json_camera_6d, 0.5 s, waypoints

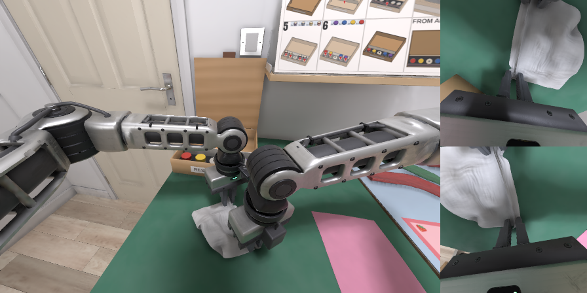R 74 211 322, 0 84 54, 90 -24 36, 11. L 22 150 415, 1 83 55, -91 23 -35, 13. Base. Head 3 33. Camera 365, 0 -84 -54
{"right": {"position": [0.074, 0.211, 0.322], "rotation": [-0.434, -0.490, 0.756, 0.901, -0.237, 0.363], "gripper": 0.011}, "left": {"position": [0.022, 0.150, 0.415], "rotation": [0.417, 0.500, -0.759, -0.909, 0.234, -0.345], "gripper": 0.013}, "base": [0.000, 0.000, 0.000], "head": [0.051, 0.577]}

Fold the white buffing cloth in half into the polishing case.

{"right": {"position": [0.075, 0.213, 0.324], "rotation": [-0.434, -0.489, 0.757, 0.901, -0.240, 0.362], "gripper": 0.005}, "left": {"position": [0.022, 0.152, 0.417], "rotation": [0.417, 0.500, -0.759, -0.909, 0.235, -0.345], "gripper": 0.008}, "base": [0.000, 0.000, 0.000], "head": [0.052, 0.577]}
